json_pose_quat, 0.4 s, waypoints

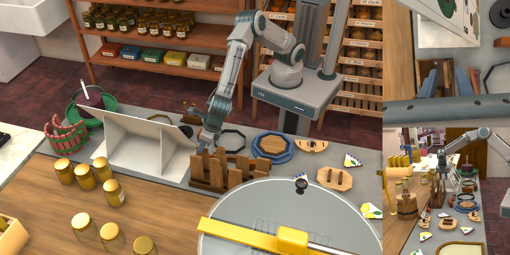R 684 -35 149, 12 -32 -94, -94 -34 0, 32. Base. Camera 1406 584 1127, -54 -50 -68, -62 78 -8
{"arm": {"position": [0.684, -0.035, 0.149], "rotation": [0.098, 0.807, -0.565, 0.144], "gripper": 0.032}, "base": [0.000, 0.000, 0.000]}

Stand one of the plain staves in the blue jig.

{"arm": {"position": [0.684, -0.035, 0.135]}}
